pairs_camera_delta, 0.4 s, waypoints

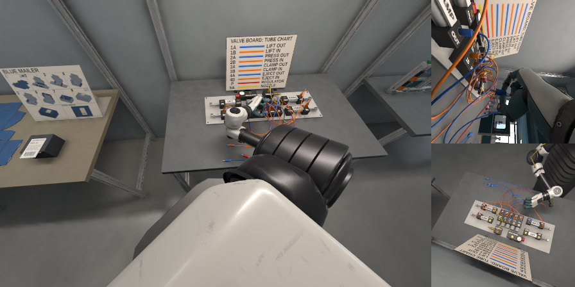R 251 -166 724, 88 20 43, 9 -96 25, 1, tips 17 36 106, 21 58 107, 7 45 63, -10 43 56, -22 42 51. Base. Head -45 60. Camera 695, 0 -50 -87

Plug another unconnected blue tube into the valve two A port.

position x=+12 y=-64 z=+23 rotation rx=-2.0 ry=+10.2 rz=+13.4 grip=-1 thumb thumb_x=+2 thumb_y=+14 thumb_z=-8 index index_x=+0 index_y=-13 index_z=-7 middle middle_x=+0 middle_y=+0 middle_z=+0 ring ring_x=+0 ring_y=+0 ring_z=+0 little little_x=+0 little_y=+0 little_z=+0 | base forward=+0 left=+0 turn_left=+0.0
